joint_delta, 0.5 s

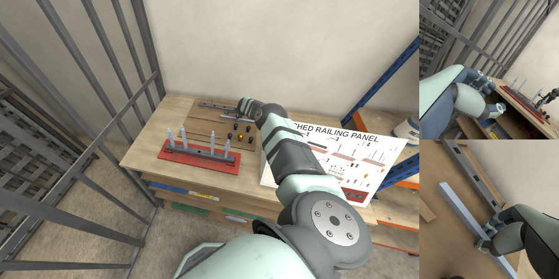R joints 88 33 21 36 18 -11 -13, 629 -527 22, 1 -1 -100, 79 -61 1, 14, tips 13 25 105, 18 51 106, 3 51 106, -11 52 102. L joints 94 135 -15 103 -62 -75 -49, 51 266 118, 38 -92 2, -91 -38 -15, 29, tips 12 -19 104, 18 -60 106, 3 -60 105, -11 -60 102. Torso joints 810. Base. Head -30 52. Camera 117 -38 687, 54 -31 -78, -50 -86 0

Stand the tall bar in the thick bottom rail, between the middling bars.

R499500500499500500500486t500511498i500491498m500494499r500490500 L500499500501500501500499t500500500i500501500m500500500r500500500 B500500500
